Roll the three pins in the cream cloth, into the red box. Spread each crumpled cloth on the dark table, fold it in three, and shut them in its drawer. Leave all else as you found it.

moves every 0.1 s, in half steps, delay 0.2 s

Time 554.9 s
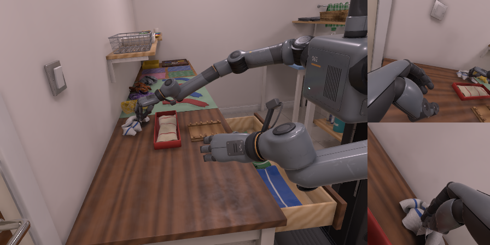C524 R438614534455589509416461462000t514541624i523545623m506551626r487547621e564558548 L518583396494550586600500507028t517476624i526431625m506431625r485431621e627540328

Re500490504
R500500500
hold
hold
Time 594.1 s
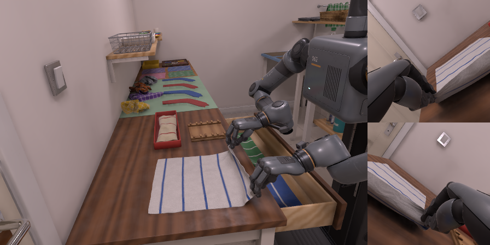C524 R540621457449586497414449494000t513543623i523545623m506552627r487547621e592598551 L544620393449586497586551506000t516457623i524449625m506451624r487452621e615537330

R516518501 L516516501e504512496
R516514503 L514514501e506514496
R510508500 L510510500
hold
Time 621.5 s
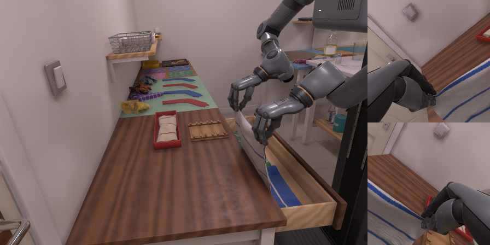C524 R546587471475597498403475493000t515537625i524551625m506553626r487547621e601527560 L550587408475597498597525507000t515461624i524448625m506449625r487452621e598495338

R482516499500500498500 L482516499500500498500
R484516499500500498500 L484516499500500498500
R484516499 L484516497500500498500
R484516499500500498500 L484516497500500498500
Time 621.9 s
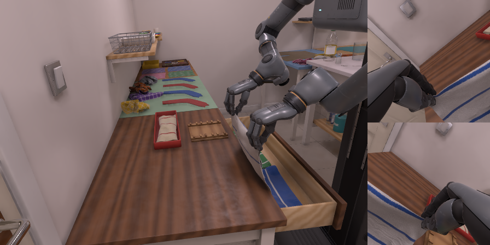C524 R542591471477597498403477493000t515537625i524551625m506553626r487547621e599528558 L547591408477597498597523507000t515461624i524448625m506449625r487452621e596497339

R484514499 L484514499500500498500
R484514499500500498500 L484514499500500498500
R484514499 L484514499500500498500
R486514499500500498500 L486512497500500498500
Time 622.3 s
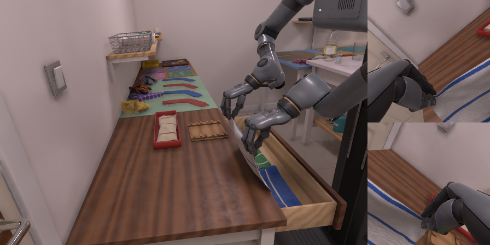C524 R539595470478598498403478493000t515537625i524551625m506553626r487547621e598529557 L543595407479598498597521507000t515461624i524448625m506449625r487452621e594498340

R486512497 L488512499e488500507
R486512497500500498500 L488512499500500498500
R488512499 L486512499
R488512501500500498500 L486512497500500498500
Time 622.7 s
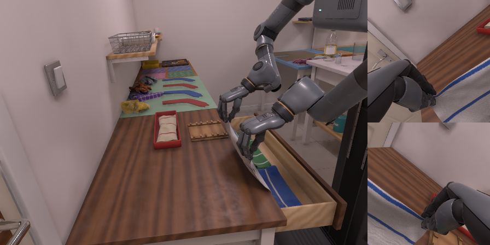C524 R535598470480598498402480493000t515537625i524551625m506553626r487547621e597530555 L540598407480598499598520507000t515461624i524448625m506449625r487452621e592499342

R490510500 L490510500
R490508500500500498500 L490508500500500498500
R490508498 L490508500
L494506500
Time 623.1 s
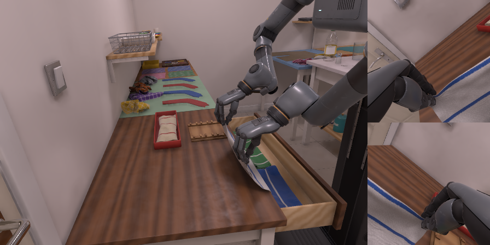C524 R533600470481598498402481493000t515537625i524551625m506553626r487547621e596530554 L537600407482598499598519507000t515461624i524448625m506449625r487452621e591500343

hold
hold
hold
hold
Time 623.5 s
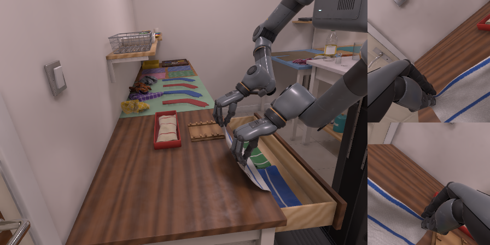C524 R531601470482598498402482493000t515537625i524551625m506553626r487547621e595531553 L536602407482598499598518507000t515462624i524448625m506449625r487452621e590500344

hold
R500502502
hold
hold
R502498500
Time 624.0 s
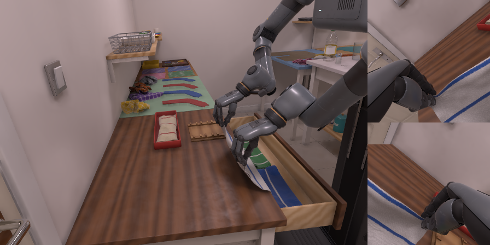C524 R531601470482598498402482493000t515537625i524551625m506553626r487547621e595531553 L536602407482598499598518507000t515461624i524448625m506449625r487452621e590500344

hold
R500500500
R494500500 L494498500
R490500500500500498500e486494497 L490498500500500498500
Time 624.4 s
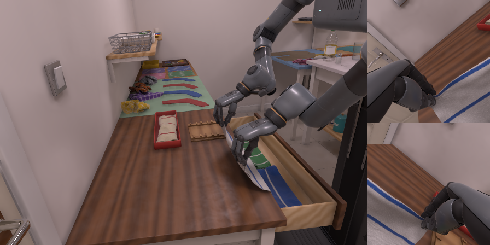C524 R532601470482598498402482493000t515537625i524551625m506553626r487547621e595530553 L536601407482598499598518507000t515462624i524448625m506449625r487452621e590500344

R486500499 L486500499
R484500499502498498500 L484500499500500498500
R484498497 L484500499
R482498499500500498500 L484500499500502498500
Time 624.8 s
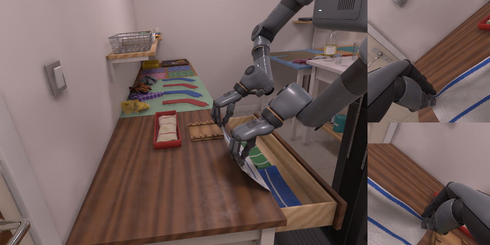C524 R529602470483599499402483493000t515537625i524551625m506553626r487547621e593530553 L534601406483599499598517507000t515462624i524448625m506449625r487452621e590500344

R482500499 L484500499
R482500499500500498500 L482498499500500498500
R482498497 L480498499
R482498497500500498500 L480500499e488494507
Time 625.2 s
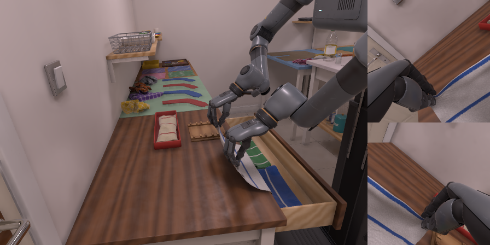C524 R526601470484599499402484493000t515537625i524551625m506553626r487547621e592529551 L530601406484599499599516507000t515462624i524448625m506449625r487452621e589500345

R482500499 L484500499500500498500
R484500499500500498500 L486500499
R486498499 L486498499
R488498499 L488498499
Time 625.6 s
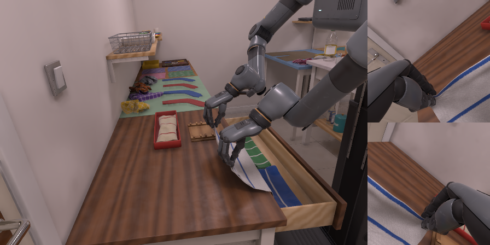C524 R522601469486599499401486493000t515537625i524551625m506553626r487547621e590529550 L526601406486599499599514507000t515462624i524448625m506449625r487452621e587499346

R494500500
hold
hold
hold
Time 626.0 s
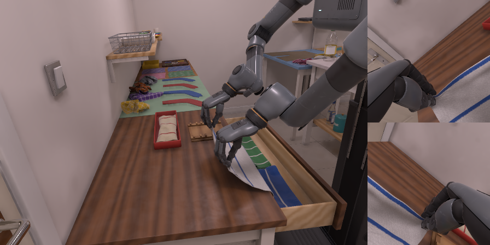C524 R520601469486599499401486493000t515537625i524551625m506553626r487547621e588529549 L524601406486599499599514507000t515462624i524448625m506449625r487452621e586499346

hold
L500500500500500498500
hold
L500500500
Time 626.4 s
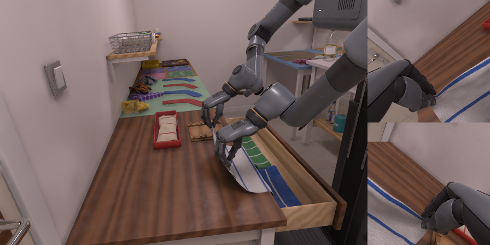C524 R520601469486599499401486493000t515537625i524551625m506553626r487547621e588529549 L524601406486599499599514507000t515462624i524448625m506449625r487452621e586499346

hold
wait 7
R498500500 L498500500
R494500500 L494500500
R492500500 L492500500
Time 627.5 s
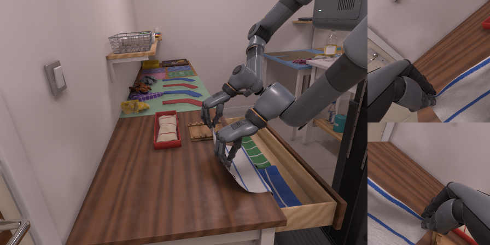C524 R520601469486599499401486493000t515537625i524551625m506553626r487547621e588529549 L524601406487599499599513507000t515462624i524448625m506449625r487452621e586498346

R492500500 L492500498
R492500500 L492500498
R492500500 L494500500
hold
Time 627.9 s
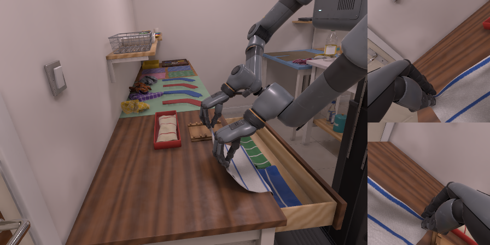C524 R518601469486599499401486493000t515537625i524551625m506553626r487547621e588529549 L523601406487599499599513507000t515462624i524448625m506449625r487452621e585498347

L498500500
hold
hold
R508498500 L508498500
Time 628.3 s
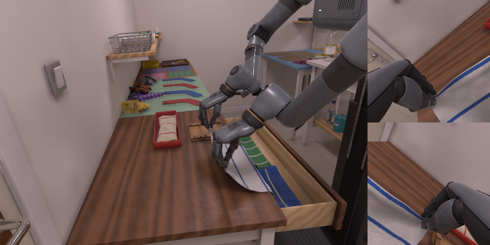C524 R517601469486599499401486493000t515537625i524551625m506553626r487547621e587529548 L522601406487599499599513507000t515462624i524448625m506449625r487452621e585499347

R516496503 L516496501500500502500
R520496503500500502500 L520496501500500504500
R520496501500500504500e508498508 L522496503500500504500
R522498501500500504500e508498508 L522498501500500504500
